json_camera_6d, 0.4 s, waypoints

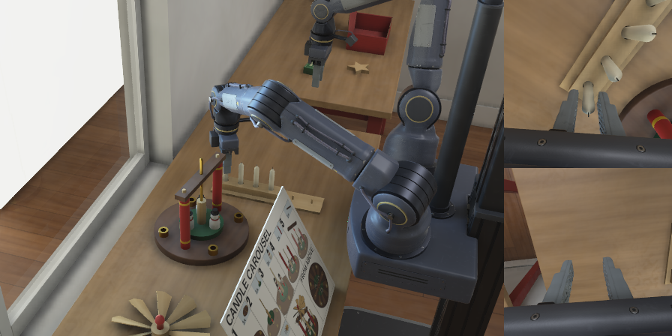R 194 -262 1892, -5 82 57, -29 53 -79, 36. L -74 -6 1810, -4 82 57, 23 56 -79, 23. Base. Camera 1873, 4 -82 -57
{"right": {"position": [0.194, -0.262, 1.892], "rotation": [0.955, 0.204, -0.216, -0.294, 0.534, -0.793], "gripper": 0.036}, "left": {"position": [-0.074, -0.006, 1.810], "rotation": [0.972, -0.103, 0.211, 0.232, 0.564, -0.793], "gripper": 0.023}, "base": [0.000, 0.000, 0.000]}

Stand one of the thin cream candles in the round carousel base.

{"right": {"position": [0.194, -0.262, 1.892], "rotation": [0.954, 0.204, -0.218, -0.295, 0.535, -0.792], "gripper": 0.036}, "left": {"position": [-0.074, -0.011, 1.807], "rotation": [0.971, -0.107, 0.214, 0.236, 0.568, -0.789], "gripper": 0.009}, "base": [0.000, 0.000, 0.000]}
